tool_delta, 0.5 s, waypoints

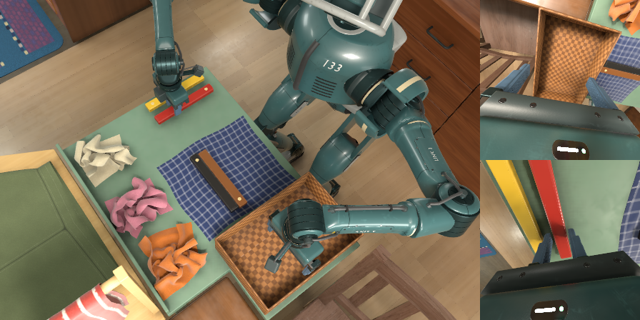R -145 1184 717, 0 100 -1, 60 -1 -80, 32. L 152 1008 252, 0 100 0, -61 0 80, 110. Base. Camera 1212, 4 91 42, 100 -4 0

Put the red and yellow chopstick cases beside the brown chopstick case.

R521486482500500500515 L500500500
